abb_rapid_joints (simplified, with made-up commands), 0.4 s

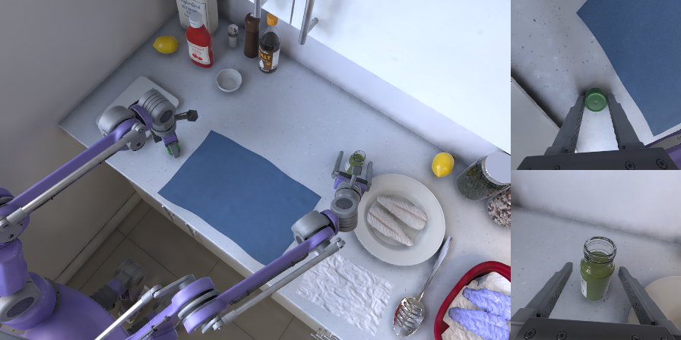R joints 21 48 85 61 39 110, 791 -365 32, 85 23 -47, 26 -97 0, 80. L joints -8 18 86 -2 79 161, 500 100 15, 0 0 -100, -47 -88 0, 38. Torso joints 193. Camera 225 -373 1108, 31 20 -93, 59 -81 3
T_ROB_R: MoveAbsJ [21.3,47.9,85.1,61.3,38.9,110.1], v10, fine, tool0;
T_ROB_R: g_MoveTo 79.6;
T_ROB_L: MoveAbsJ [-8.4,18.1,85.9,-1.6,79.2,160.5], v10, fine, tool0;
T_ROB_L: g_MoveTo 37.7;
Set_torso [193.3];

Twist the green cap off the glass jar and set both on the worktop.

T_ROB_R: MoveAbsJ [22.1,44.4,86.6,61.8,39.5,109.5], v40, fine, tool0;
T_ROB_L: MoveAbsJ [-8.3,18.1,86.1,-1.5,79.2,160.5], v10, fine, tool0;
T_ROB_L: g_MoveTo 59.7;
